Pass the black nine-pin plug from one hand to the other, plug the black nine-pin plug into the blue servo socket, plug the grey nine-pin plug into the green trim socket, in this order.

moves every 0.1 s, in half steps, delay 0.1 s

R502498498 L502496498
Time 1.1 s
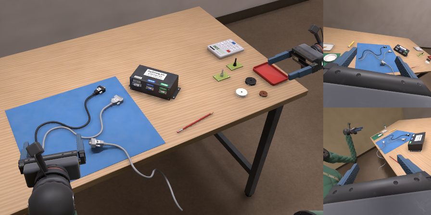C543 R600674487408522468473521594110e728744450 L441664399477523595597500524110e471761288

hold
L502498498
Re498496494 Le510498499
Re499492490 Le516494497
R504498498e501490488 Le520492495
Re501490486 L504500498e524494496
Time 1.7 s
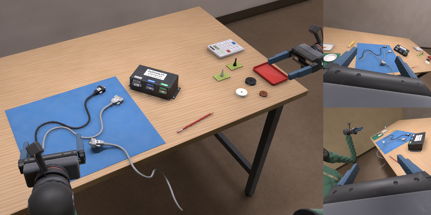C543 R600674487408522468473521594110e729742448 L441664399476522595597500524110e474760287

R502500500e501486484 Le526490496
Re501484482 Le530488494
Re501482480 Le535486492
Re501478480 Le537484492
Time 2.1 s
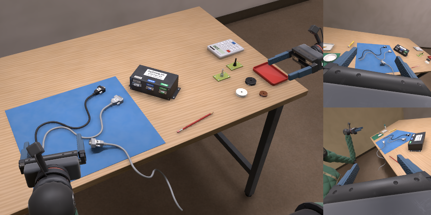C543 R600674487408522468472521594110e730739444 L441665399477522595597500524110e481758285

Re501478478 Le541482491
Re501476478 Le541480491
Re501474478 Le543478491
Re501474478 Le541478491
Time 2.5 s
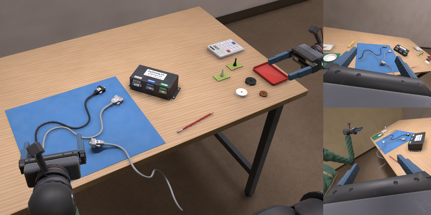C543 R600674487408522468473521594110e731733439 L441665399476522595597500524110e490754282

Re501474478 Le541476491
Re501474480 Le539474491
Re499474480 Le539474493
Re499474480 Le537474492
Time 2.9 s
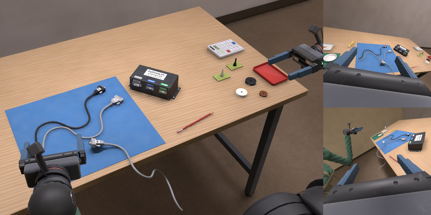C543 R600674487408522468473521594110e732727434 L441665399476522595597500524110e499749280

Re499472482 Le537472492
Re499474482 Le532472494
R502496498e497476486 Le528474496
Re497480488 L500496498e524478496
